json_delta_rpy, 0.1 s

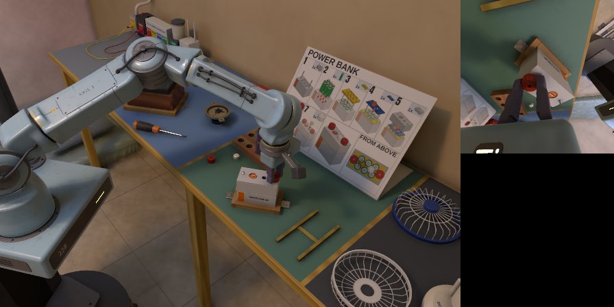R 652 193 101, 1 0 -100, -56 -83 0, 22. Base. Camera 706 -486 725, -18 76 -63, 97 23 0

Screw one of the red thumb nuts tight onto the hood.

{"arm": {"position": {"x": 0.7, "y": 0.4, "z": 0.0}, "grip": 0.45}}
